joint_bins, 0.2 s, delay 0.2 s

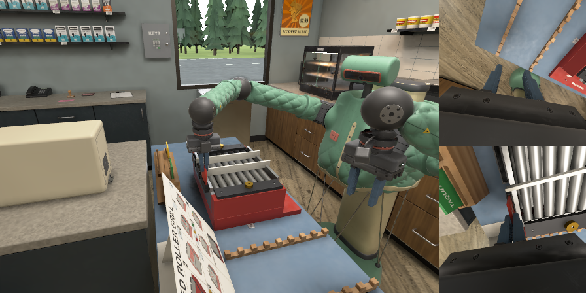R joints 108 6 -100 67 -70 90 -30, 881 153 202, 0 0 -100, -100 1 0, 4. L joints 114 81 -86 113 105 -113 -130, 582 536 281, 0 0 -100, 24 -97 0, 42. Torso joints 487. Base. Camera 1038 898 613, -26 -88 -40, -96 28 0

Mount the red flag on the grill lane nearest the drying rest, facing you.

127 128 128 128 128 127 128 0 128 128 128 128 128 128 128 97 128 128 128 128
